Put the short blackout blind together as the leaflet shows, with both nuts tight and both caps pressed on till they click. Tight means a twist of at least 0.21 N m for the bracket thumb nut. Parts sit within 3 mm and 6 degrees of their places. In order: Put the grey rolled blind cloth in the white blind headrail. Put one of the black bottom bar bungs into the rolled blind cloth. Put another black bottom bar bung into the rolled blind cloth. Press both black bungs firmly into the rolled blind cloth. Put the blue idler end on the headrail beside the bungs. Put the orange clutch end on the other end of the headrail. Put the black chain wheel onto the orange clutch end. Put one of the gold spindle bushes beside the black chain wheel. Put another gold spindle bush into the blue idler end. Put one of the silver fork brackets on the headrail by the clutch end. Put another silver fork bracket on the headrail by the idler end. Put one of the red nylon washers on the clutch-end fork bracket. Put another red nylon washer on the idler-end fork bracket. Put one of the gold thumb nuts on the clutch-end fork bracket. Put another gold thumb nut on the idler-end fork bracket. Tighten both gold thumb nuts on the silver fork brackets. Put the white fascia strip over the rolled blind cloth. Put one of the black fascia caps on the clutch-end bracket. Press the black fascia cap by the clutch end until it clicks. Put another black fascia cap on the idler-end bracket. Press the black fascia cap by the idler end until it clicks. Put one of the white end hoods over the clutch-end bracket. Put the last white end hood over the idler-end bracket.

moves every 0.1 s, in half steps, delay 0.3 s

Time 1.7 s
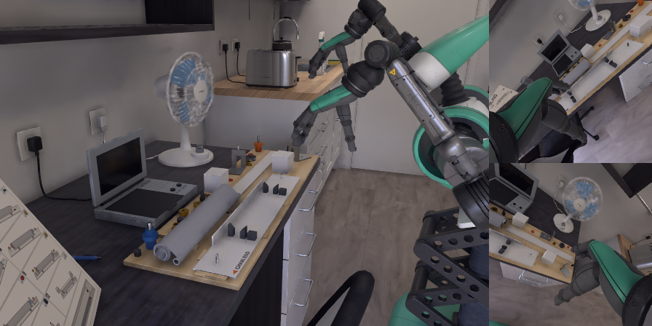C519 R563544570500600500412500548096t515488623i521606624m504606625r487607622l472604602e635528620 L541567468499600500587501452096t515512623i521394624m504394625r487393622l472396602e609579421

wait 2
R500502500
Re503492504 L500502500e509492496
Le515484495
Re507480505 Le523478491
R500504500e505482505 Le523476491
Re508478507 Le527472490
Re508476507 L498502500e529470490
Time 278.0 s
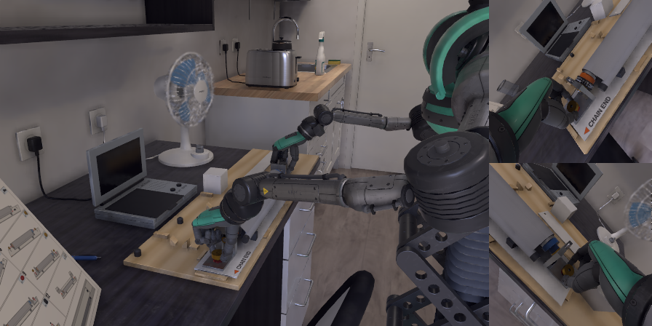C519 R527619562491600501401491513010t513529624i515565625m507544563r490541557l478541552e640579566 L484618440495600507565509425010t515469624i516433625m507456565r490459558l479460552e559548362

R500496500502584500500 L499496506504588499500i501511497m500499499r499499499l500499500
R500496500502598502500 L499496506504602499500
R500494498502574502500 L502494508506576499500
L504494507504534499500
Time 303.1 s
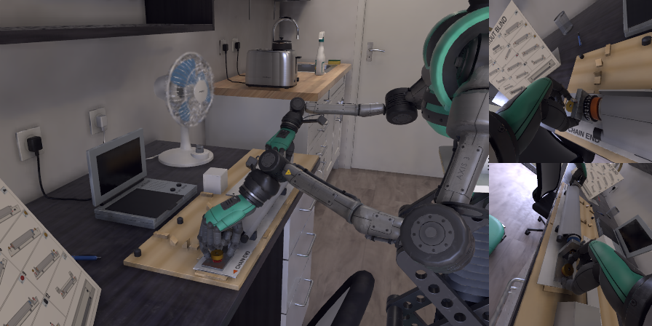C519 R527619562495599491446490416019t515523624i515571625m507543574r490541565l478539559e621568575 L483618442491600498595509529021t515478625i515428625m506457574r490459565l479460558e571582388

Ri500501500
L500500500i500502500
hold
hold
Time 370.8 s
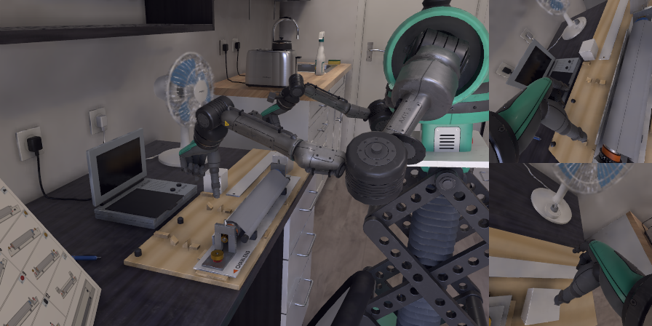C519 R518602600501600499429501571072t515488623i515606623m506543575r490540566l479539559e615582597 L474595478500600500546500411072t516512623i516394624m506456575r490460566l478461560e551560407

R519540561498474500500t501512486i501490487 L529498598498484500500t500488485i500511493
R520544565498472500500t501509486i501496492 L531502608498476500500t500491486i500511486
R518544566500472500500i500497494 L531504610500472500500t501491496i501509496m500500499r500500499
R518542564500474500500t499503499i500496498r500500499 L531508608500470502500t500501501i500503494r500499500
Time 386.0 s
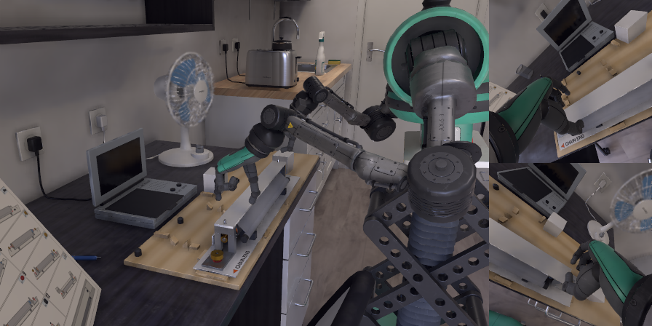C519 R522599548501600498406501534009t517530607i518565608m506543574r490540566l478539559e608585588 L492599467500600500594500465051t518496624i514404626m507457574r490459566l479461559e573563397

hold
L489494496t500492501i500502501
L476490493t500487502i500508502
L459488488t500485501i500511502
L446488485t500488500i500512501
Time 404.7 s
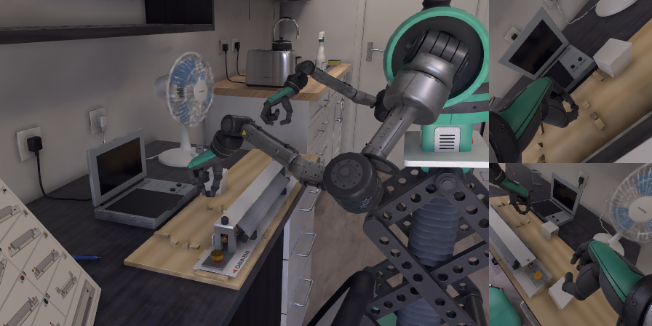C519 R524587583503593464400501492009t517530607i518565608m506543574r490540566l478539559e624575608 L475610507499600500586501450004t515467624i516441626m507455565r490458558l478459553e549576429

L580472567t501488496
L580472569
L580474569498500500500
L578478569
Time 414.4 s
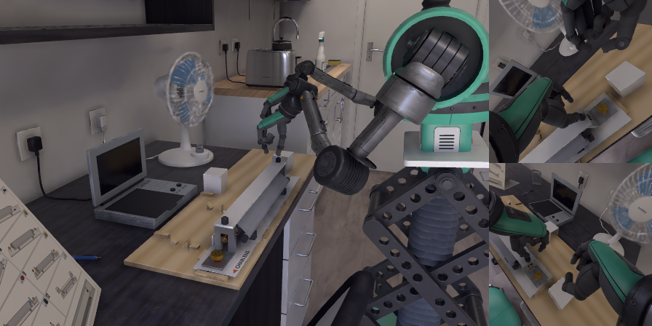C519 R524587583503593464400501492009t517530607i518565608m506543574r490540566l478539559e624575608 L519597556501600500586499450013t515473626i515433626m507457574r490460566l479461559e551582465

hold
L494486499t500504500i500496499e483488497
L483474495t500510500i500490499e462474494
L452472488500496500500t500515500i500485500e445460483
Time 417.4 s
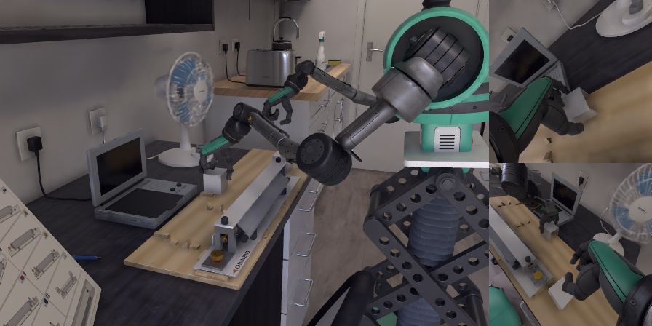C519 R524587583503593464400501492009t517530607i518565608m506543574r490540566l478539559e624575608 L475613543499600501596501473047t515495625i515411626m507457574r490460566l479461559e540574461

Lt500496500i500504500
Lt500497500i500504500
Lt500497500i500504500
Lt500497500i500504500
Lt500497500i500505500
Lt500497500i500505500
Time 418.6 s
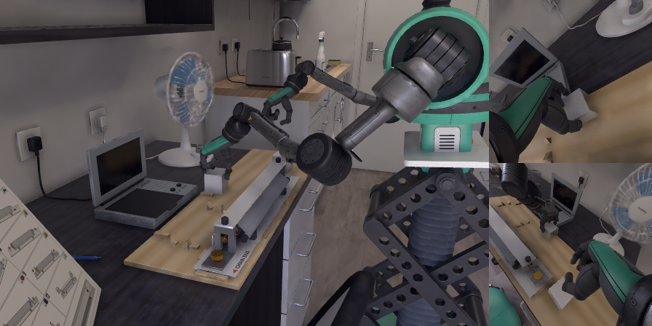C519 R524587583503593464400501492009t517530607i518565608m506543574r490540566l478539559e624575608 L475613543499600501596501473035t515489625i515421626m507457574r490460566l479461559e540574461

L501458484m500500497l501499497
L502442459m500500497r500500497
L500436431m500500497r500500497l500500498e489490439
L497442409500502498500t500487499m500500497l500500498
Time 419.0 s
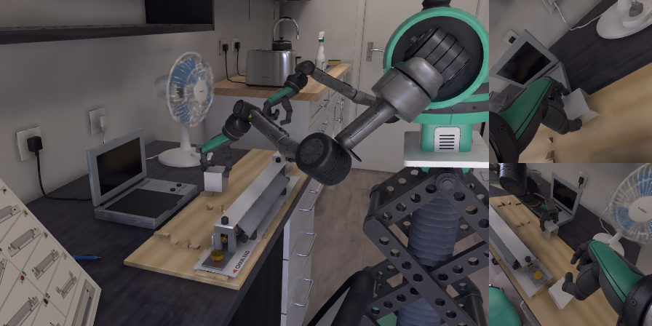C519 R524587583503593464400501492009t517530607i518565608m506543574r490540566l478539559e624575608 L475610543499600501596501473033t515487624i515422625m507456570r490460562l479461556e540574461

L494450393m500500497r500499497l500500498
L495458387500502498500
L494462385500502500500m500499498l500499499
L494466383
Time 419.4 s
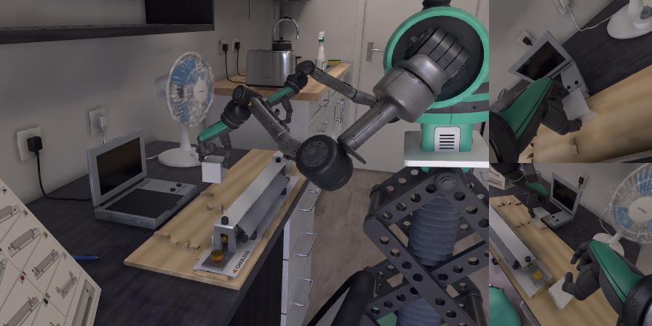C519 R524587583503593464400501492009t517530607i518565608m506543574r490540566l478539559e624575608 L475598528499600501596501472034t515488624i515422625m507456566r490460559l479460553e538573450

L492468383500504498500t501487499m500499498r500499499l500499499
L492472383e525464405
L493474381
L495478380500502500500r499498499l500499499
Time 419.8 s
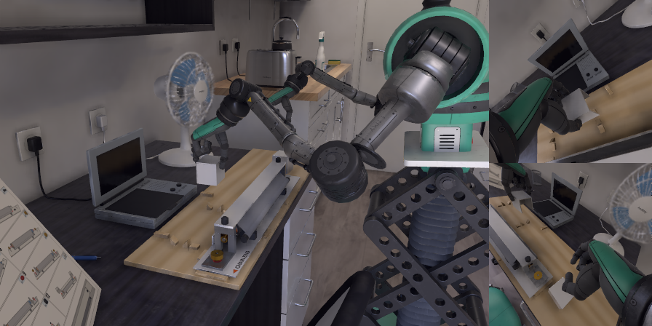C519 R524587583503593464400501492009t517530607i518565608m506543574r490540566l478539559e624575608 L474591504499600501596501471034t515488624i515422625m507455564r490459557l478459552e542570431

L495482380
L495484380500502500500
L497488380
L500492382500502500500
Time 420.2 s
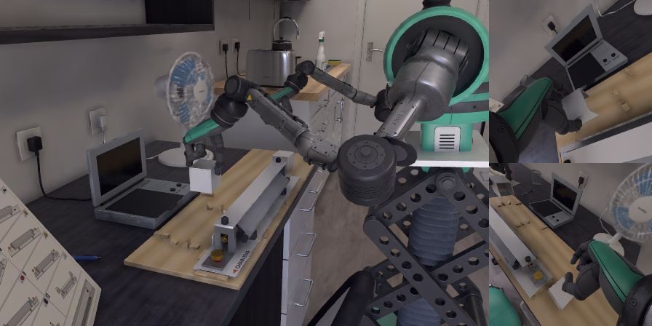C519 R524587583503593464400501492009t517530607i518565608m506543574r490540566l478539559e624574608 L473586480499600501595501469034t515488624i515422625m507455562r490457556l478458551e548562411

L502500385500504500500e559466451
L506512384e564502472
L515532395
L523554415498502498500
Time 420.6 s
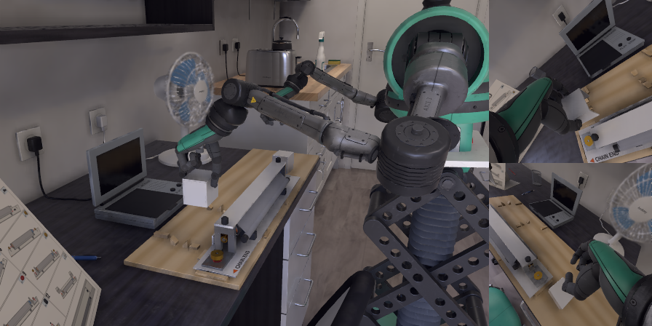C519 R524587583503593464400501492009t517530607i518565608m506543574r490540566l478539559e624574608 L472584455499600501595501468034t515488624i515422625m507455562r490457556l478458550e560551395

L530570451
L532574489
L529564512
L520544518
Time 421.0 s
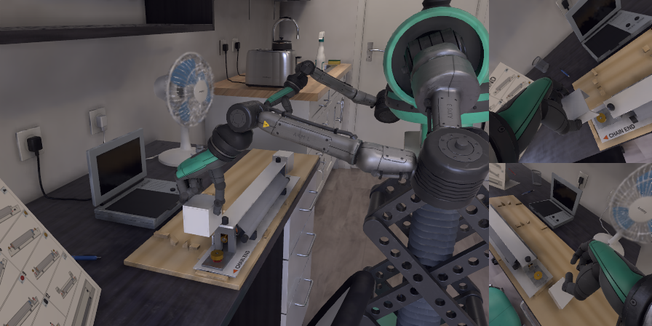C519 R524587583503593464400501492009t517530607i518565608m506543574r490540566l478539559e624575608 L476592436499600501594501466034t515488624i515422625m507455562r490457556l478458550e573554392

L511522514
L506510507
hold
hold
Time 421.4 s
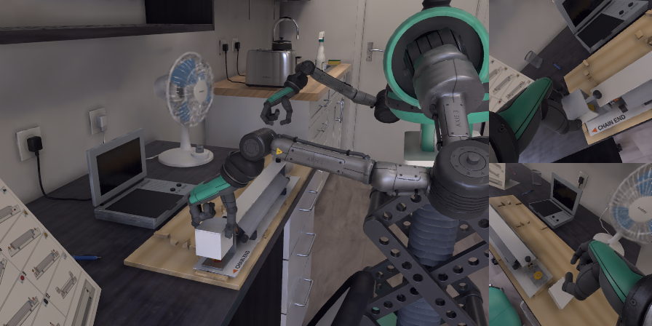C519 R524587583503593464400501492009t517530607i518565608m506543574r490540566l478539559e624575608 L481603438500600500594501466034t515488624i515422625m507455562r490457556l478458550e580560394

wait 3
L498506502500502500500
L497514507
L497524507500502498500
L499528506500502498500
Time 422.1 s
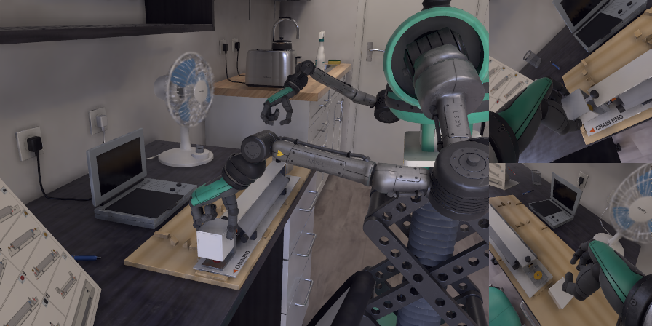C519 R524587583503593464400501492009t517530607i518565608m506543574r490540566l478539559e624575608 L481604438500600500594500466034t515488624i515422625m507455562r490457556l478458550e581560394

L501526504
L501522504
L501514504
L500506502
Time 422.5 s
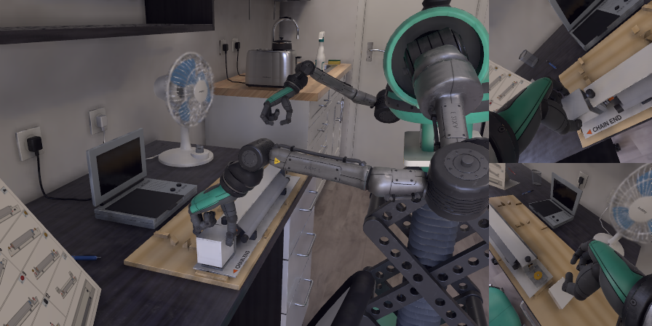C519 R524587583503593464400501492009t517530607i518565608m506543574r490540566l478539559e624575608 L481609439501600500593499464034t515488624i515422625m507455562r490457556l478458550e579561394

L500502502
hold
hold
hold
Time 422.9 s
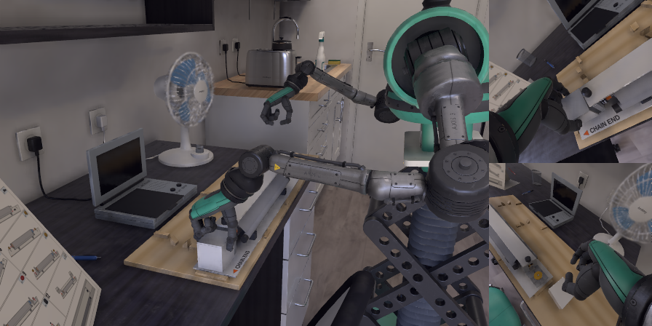C519 R524587583503593464400501492009t517530607i518565608m506543574r490540566l478539559e624575608 L481612440501600500593499464034t515488624i515422625m507455562r490457556l478458550e579562395

hold
Lt500493500i501506500
Lt500499500i500500501
Lt500501500i500499500
Lt500501500i500499500
Lt500502500i500498499
Lt500502500i500497500
Lt500506500i500493500m500501504r500502504l500502503
Lt500504500m500501506l500501503
Lt500502500m500500507r500502507l501502506
Lt500499500m500500506r500500504l501501503
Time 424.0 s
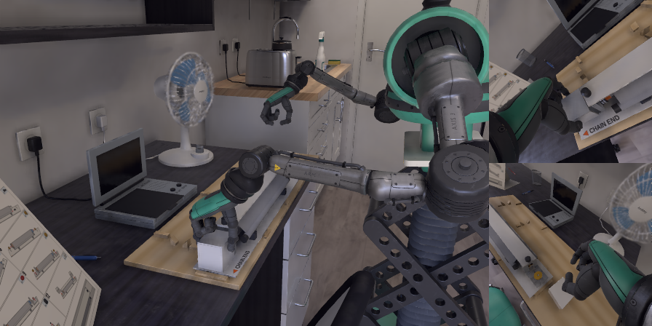C519 R524587583503593464400501492009t517530607i518565608m506543574r490540566l478539559e624575608 L481612440501600500593500464039t515491624i514419625m507455562r490457556l478458550e580562395

L500494500m500500506r500500504
L500484500l500500502
L502468500r500500502
L502452500r500500502
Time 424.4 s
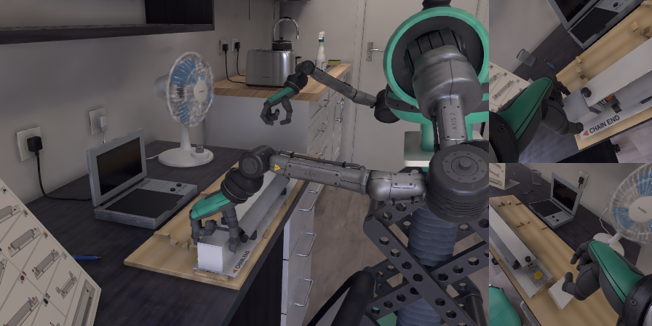C519 R524587583503593464400501492009t517530607i518565608m506543574r490540566l478539559e624575608 L481612440501600500593500464045t515494624i514414626m507456570r490459562l478460556e580562395

L500446500l501500502
L500452500r500501501
L500466500r500501501
L500484500
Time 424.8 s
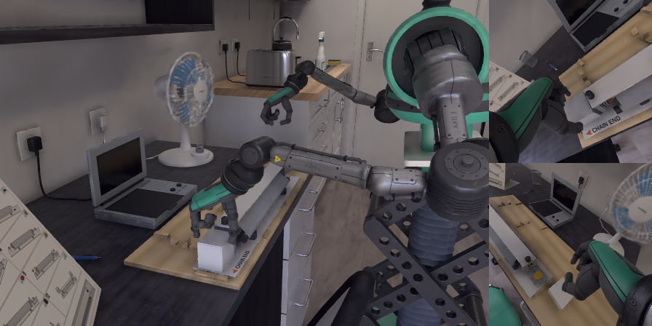C519 R524587583503593464400501492009t517530607i518565608m506543574r490540566l478539559e624575608 L481606440500600500593500464044t515494624i514414626m507456574r490459565l478460558e579561394

hold
hold
B500500501
B498495510
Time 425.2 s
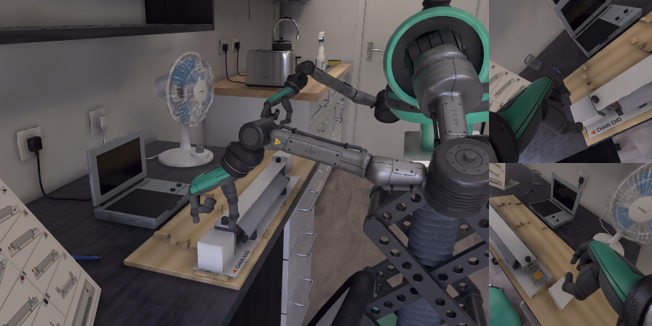C519 R524587583503593464400501492009t517530607i518565608m506543574r490540566l478539559e624575608 L481599440501600500593500464044t515494624i514414626m507456574r490460566l479461559e578559393

B494487527
B490478546
B487473558
B487470563
B487471561
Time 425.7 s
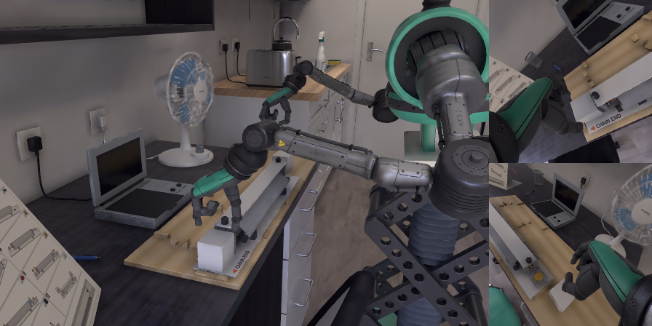C519 R522587581505593465401501489009t517530607i518565608m506543574r490540566l478539559e622575610 L484600437501600500594499467044t515494625i514414626m507456574r490460566l479461559e583559394

B490476552
B493484536
hold
hold
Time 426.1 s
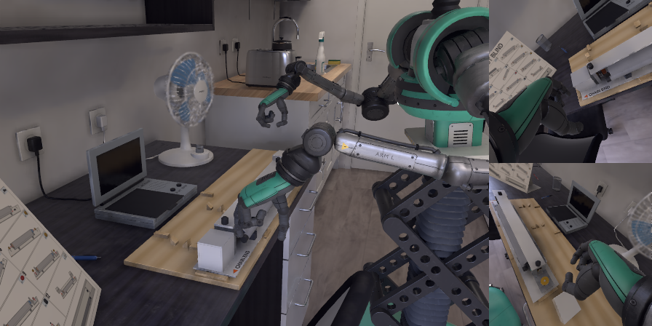C519 R520586573510593466404500472009t517530607i518565608m506543574r490540566l478539559e613575619 L507599425500600500599500484044t515494625i514414626m507456574r490460566l479461559e612559399

hold
Re501486516 B500499501
Re501460543
Re503436561
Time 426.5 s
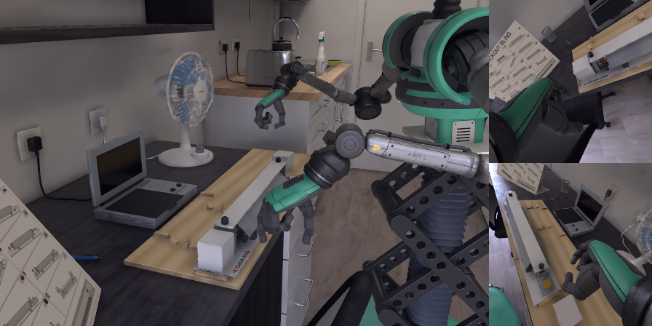C519 R519587570513593466406501466009t517530607i518565608m506543574r490540566l478539559e608575621 L515599421500600500600500490044t515494625i514414626m507456574r490460566l479461559e621559402

Re501428561
Re499426553
Re497430546
Re496432538
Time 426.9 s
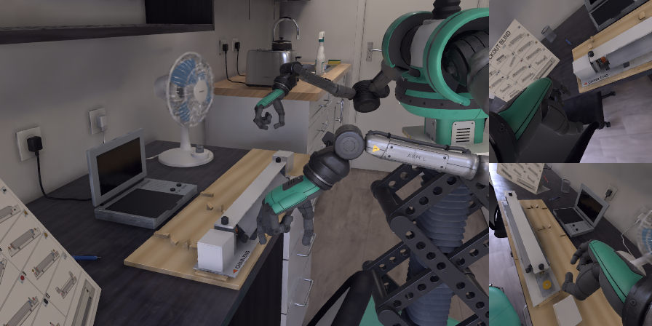C519 R519587570513593467406501466009t517530607i518565608m506543574r490540566l478539559e608568628 L515599421500600500600500490044t515494625i514414626m507456574r490460566l479461559e622559402

Re494436530
Re495440524
R500500502e496446519
Re495450515
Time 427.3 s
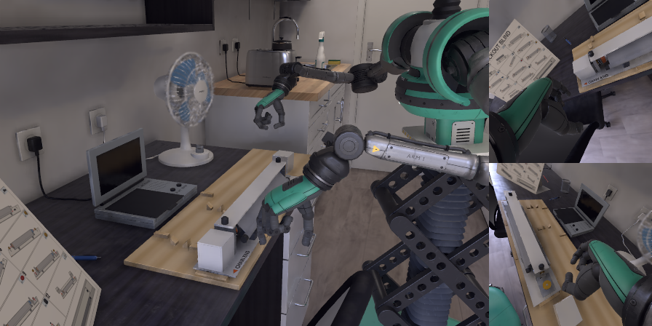C519 R518587570513593467406501466009t517530607i518565608m506543574r490540566l478539559e607553638 L515599421501600500600499490044t515494625i514414626m507456574r490460566l479461559e622559402

Re494456511
Re494458509
Re493462508
Re493464506
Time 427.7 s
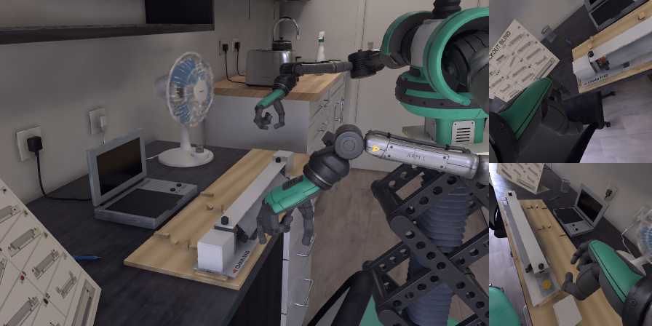C519 R519587570513593467406501466009t517530607i518565608m506543574r490540566l478539559e606542642 L515599421501600500600500490044t515494625i514414626m507456574r490460566l479461559e622559402

R502498500498500500500e495466505
Re495466503
Re492468502
Re492468500
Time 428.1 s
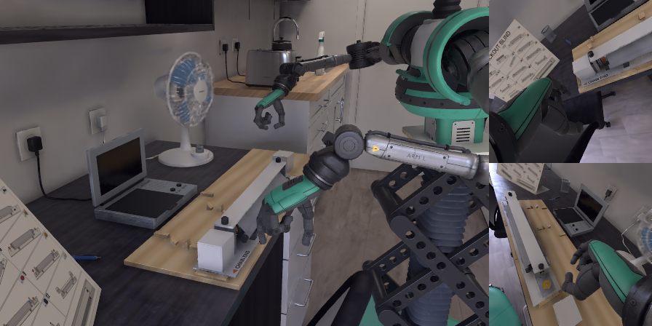C519 R518587570513593467406501466009t517530607i518565608m506543574r490540566l478539559e605534644 L515599421501600500600500490044t515494625i514414626m507456574r490460566l479461559e622559402

hold
Re496486499
hold
hold
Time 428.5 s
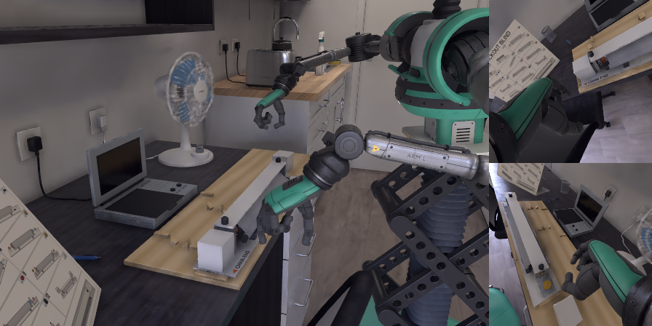C519 R519587570513593466406500466009t517530607i518565608m506543574r490540566l478539559e603527644 L515599421501600500600499490044t515494625i514414626m507456574r490460566l479461559e622559402

hold
R500500500i500500501
Rt501496506i499506508
Rt501483515i497519516
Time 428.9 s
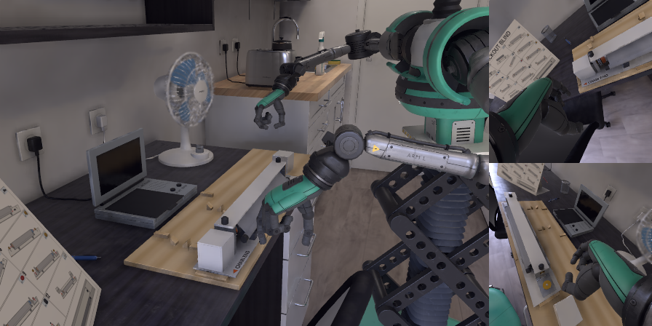C519 R519587570513593467406500466009t517530607i518565608m506543574r490540566l478539559e603525644 L515599421501600500600500490044t515494625i514414626m507456574r490460566l479461559e622559402

Rt500470517i498533515
Rt500465510i499532506
Rt499475502
Rt497487498i500508498
hold
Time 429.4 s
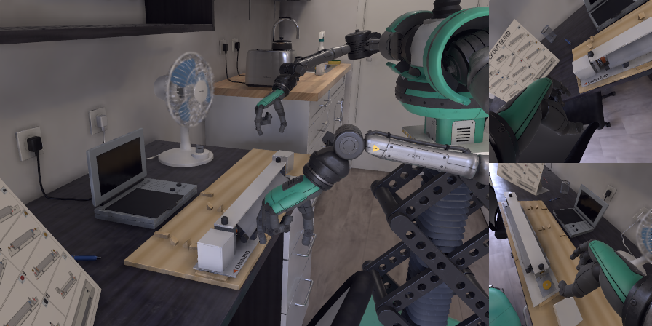C519 R519587570513593467406500466045t518507624i515592626m506543574r490540566l478539559e603525644 L515599421501600500600500490044t515494625i514414626m507456574r490460566l479461559e622559402

hold
hold
hold
R505506503504508499500t500508502i500493502
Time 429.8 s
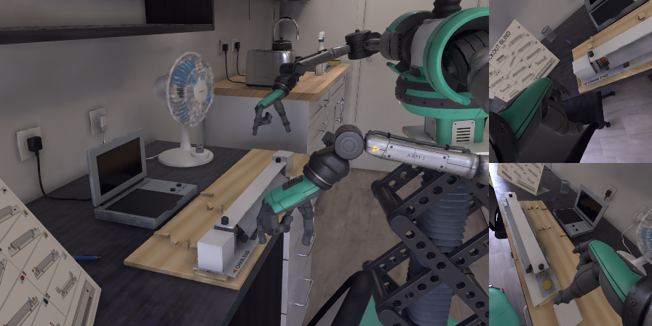C519 R519587570513593467406500466071t515488623i515605623m506543574r490540566l478539559e603525644 L515599421501600500600500490044t515494625i514414626m507456574r490460566l479461559e622559402

R508512509508516498500t500513502i500488502
R513520514512524498500t500515501
R518526519514532499500t500510500i500494500
R521530520516536499500t500503500i500495500
R519530521518538498500t500505500i500493500
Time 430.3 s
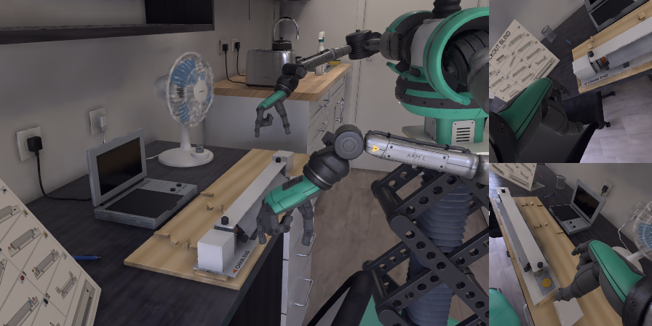C519 R519589571511594469404502473057t515498625i515596625m506543574r490540566l478539559e604525644 L515599421501600500600500490044t515494625i514414626m507456574r490460566l479461559e622559402

R519530521518538498500t501517499i501482500m500500498r500500498l500501498
R519532521518536498500t500504500i500496500m500501500r500499500l501500500
R519532521518536498500t500495500i500504500m500500501r500500501
R517530521518538498500r500500501l500500501
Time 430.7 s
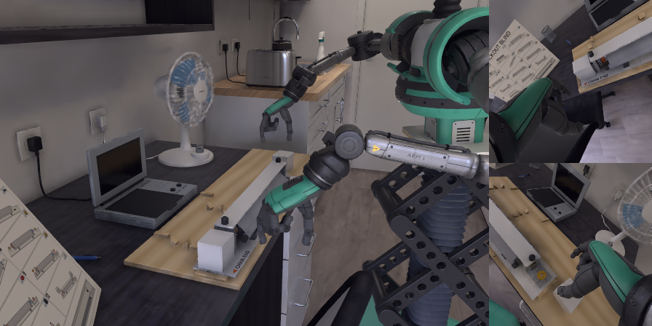C519 R523595576505597478400505498044t515506625i515588625m506543574r490540566l478539559e606526645 L515599421500600500600500490044t515494625i514414626m507456574r490460566l479461559e622559402

R517530521518538498500
R516530519516534499500e471510490
R513524516514528499500
R511516512510520498500
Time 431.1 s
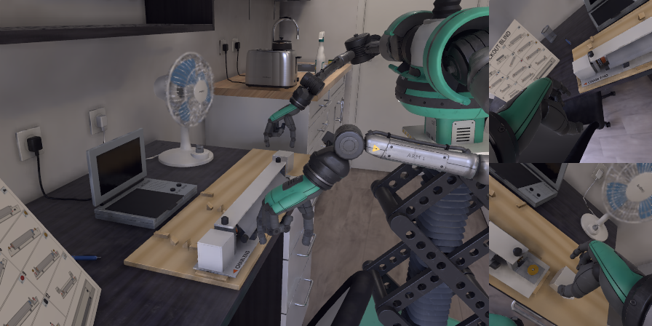C519 R527601581502599490403504525045t515506625i515588625m506543574r490540566l479539559e604529644 L515599421500600500600500490044t515494625i514414626m507456574r490460566l479461559e622559402

R508508507506512499500
R502504502
hold
hold
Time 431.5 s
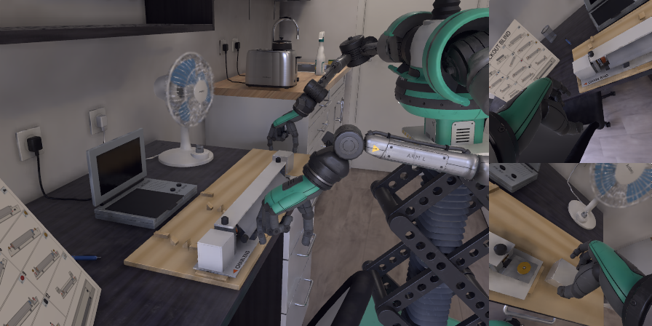C519 R529606584502600498410502543046t515504625i515588625m506543574r490540566l478539559e599531642 L515599421501600500600500490044t515494625i514414626m507456574r490460566l479461559e622559402

hold
R500508502500498500500
R503518504
R505528505
R503532504
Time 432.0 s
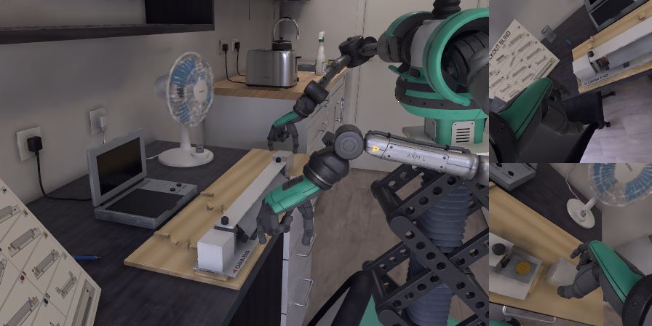C519 R529606584501600498410502544046t515504625i515588625m506543574r490540566l478539559e598531642 L515599421501600500600500490044t515494625i514414626m507456574r490460566l479461559e622559402

R502526500
R500516500
hold
hold
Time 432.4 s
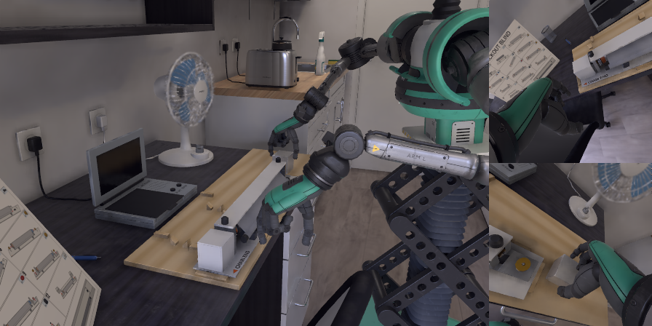C519 R530612585502600498410502543046t515504625i515588625m506543574r490540566l478539559e598533642 L515599421500600500600500490044t515494625i514414626m507456574r490460566l479461559e621559402

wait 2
Rt500502500i500497500
Rt500504500i500495500
Rt500504500
Rt500504500i500495500
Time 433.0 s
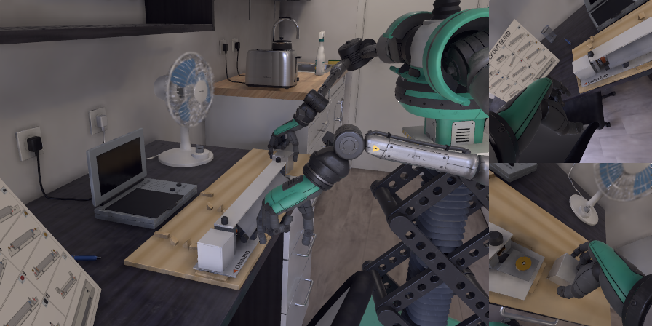C519 R530614585501600498410502543046t515504625i515588625m506543574r490540566l478539559e598533641 L515599421501600500600500490044t515494625i514414626m507456574r490460566l479461559e622559402

Rt500504500i500495500
Ri500495500
Rt500504500i500495500
Ri500495500
